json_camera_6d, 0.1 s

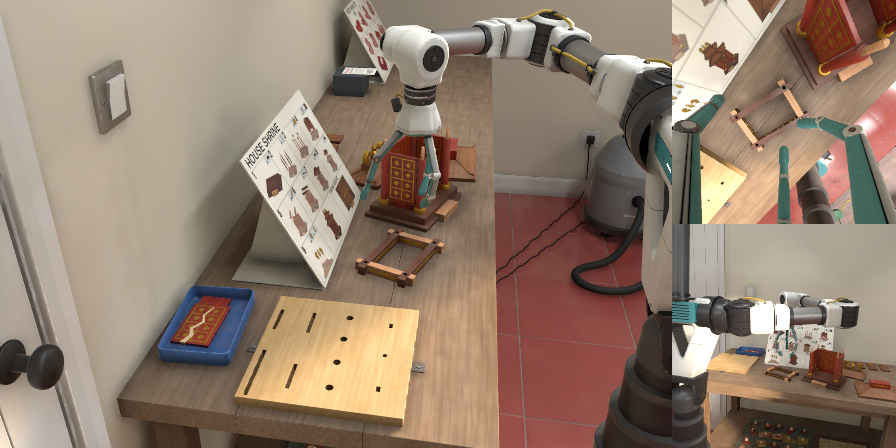R 160 -55 1338, 2 87 50, 100 1 -5, 95, tips 0 -104 197, 25 15 199, -25 14 199. Base. Camera 724, -2 -87 -49
{"arm": {"position": [0.160, -0.055, 1.338], "rotation": [0.049, -0.500, 0.865, 0.999, 0.008, -0.052], "gripper": 0.095, "thumb": [0.000, -0.104, 0.197], "index": [0.025, 0.015, 0.199], "middle": [-0.025, 0.014, 0.199]}, "base": [0.000, 0.000, 0.000]}

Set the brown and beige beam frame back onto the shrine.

{"arm": {"position": [0.162, -0.022, 1.327], "rotation": [0.246, -0.478, 0.843, 0.969, 0.109, -0.221], "gripper": 0.095, "thumb": [0.000, -0.104, 0.196], "index": [0.026, 0.015, 0.199], "middle": [-0.025, 0.015, 0.199]}, "base": [0.000, 0.000, 0.000]}
